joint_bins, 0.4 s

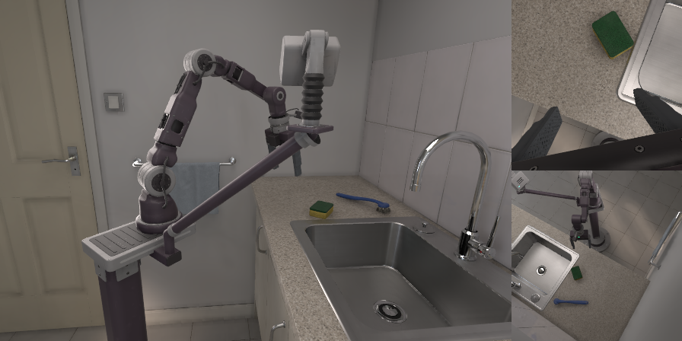R joints 16 20 -1 96 2 50 -7, 514 -165 1098, 25 -5 -97, -20 -98 0, 99. Camera -315 -684 1359, 76 60 -27, 62 -78 2

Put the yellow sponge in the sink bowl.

160 182 149 74 132 127 71 204
